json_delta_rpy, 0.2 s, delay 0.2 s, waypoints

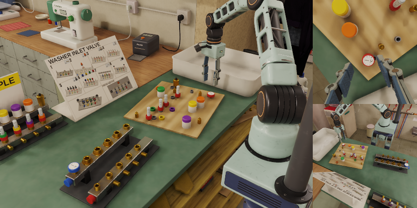R 462 -398 125, -1 1 -100, 97 -24 -1, 54. Base. Camera -152 758 765, 54 -66 -52, -78 -63 -1

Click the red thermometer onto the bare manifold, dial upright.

{"arm": {"position": {"x": -1.1, "y": -19.8, "z": -15.3}, "rotation": {"roll": -0.5, "pitch": -0.3, "yaw": -3.0}}, "base": {"forward": -0.2, "left": 0.1, "turn_left": 0.0}}
